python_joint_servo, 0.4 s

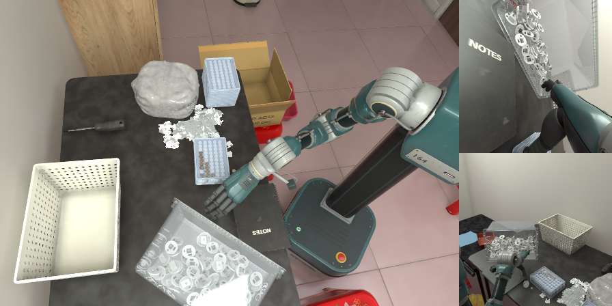R joints -17 13 28 130 10 -68 -27, 391 -405 43, 13 -50 -86, 99 7 11, 96, tips 16 -36 106, 21 130 107, 4 130 108, -13 131 104, -31 125 84. Torso joints 612. Camera 731 -259 949, -45 -21 -87, -56 82 10
arm.servo_j([-0.297, 0.231, 0.480, 2.265, 0.174, -1.184, -0.469])
arm.gripper.move(0.096)
arm.move_thumb(0.016, -0.036, 0.106)
arm.move_index(0.021, 0.130, 0.107)
arm.move_middle(0.004, 0.130, 0.108)
arm.move_ring(-0.013, 0.131, 0.104)
arm.move_little(-0.031, 0.125, 0.084)
torso.move(0.612)

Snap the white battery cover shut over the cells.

arm.servo_j([-0.320, 0.218, 0.481, 2.267, 0.171, -1.159, -0.472])
arm.move_thumb(0.015, -0.036, 0.106)
arm.move_index(0.021, 0.129, 0.107)
arm.move_middle(0.004, 0.131, 0.108)
arm.move_little(-0.030, 0.125, 0.084)
